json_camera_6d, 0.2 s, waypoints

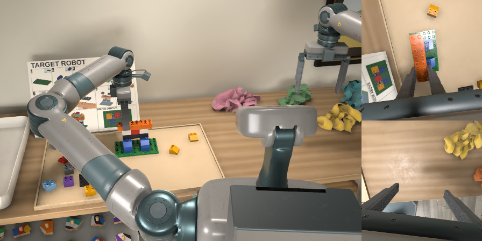R 477 -109 1342, -1 86 52, 100 3 -3, 128. L -203 13 1418, -1 85 53, 18 52 -84, 30. Base. Camera 859, 1 -86 -52
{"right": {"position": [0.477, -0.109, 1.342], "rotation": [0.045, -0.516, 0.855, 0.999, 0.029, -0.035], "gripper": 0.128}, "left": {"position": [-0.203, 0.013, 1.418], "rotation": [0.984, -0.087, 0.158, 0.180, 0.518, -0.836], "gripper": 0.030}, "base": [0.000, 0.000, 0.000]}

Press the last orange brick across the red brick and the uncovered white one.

{"right": {"position": [0.477, -0.109, 1.342], "rotation": [0.045, -0.517, 0.855, 0.999, 0.030, -0.035], "gripper": 0.128}, "left": {"position": [-0.203, 0.015, 1.419], "rotation": [0.984, -0.086, 0.157, 0.179, 0.515, -0.838], "gripper": 0.000}, "base": [0.000, 0.000, 0.000]}
